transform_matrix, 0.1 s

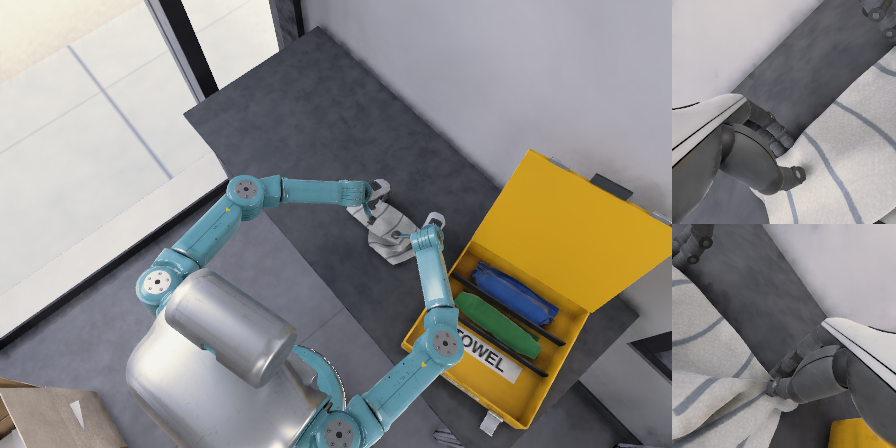R 680 -109 25, 0 0 -100, 99 14 0, 0, tips 16 38 126, 21 51 126, 6 52 126. L 674 76 24, 0 0 -100, -99 12 0, 26, tips 15 -26 124, 21 -68 125, 4 -67 125. Base. Camera 138 -251 1339, 28 27 -92, 62 -79 -4
right matrix: -0.144 0.990 -0.004 0.680 0.990 0.144 -0.002 -0.109 -0.002 -0.004 -1.000 0.025; gripper: 0.000; thumb: 0.016 0.038 0.126; index: 0.021 0.051 0.126; middle: 0.006 0.052 0.126
left matrix: -0.119 -0.993 0.002 0.674 -0.993 0.119 -0.003 0.076 0.003 -0.002 -1.000 0.024; gripper: 0.026; thumb: 0.015 -0.026 0.124; index: 0.021 -0.068 0.125; middle: 0.004 -0.067 0.125
base: 0.000 0.000 0.000

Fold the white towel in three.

right matrix: -0.145 0.989 -0.004 0.680 0.989 0.145 -0.002 -0.109 -0.001 -0.004 -1.000 0.024; thumb: 0.019 0.073 0.110; index: 0.019 0.028 0.115; middle: 0.005 0.040 0.120
left matrix: -0.119 -0.993 0.003 0.675 -0.993 0.119 -0.004 0.076 0.004 -0.003 -1.000 0.023
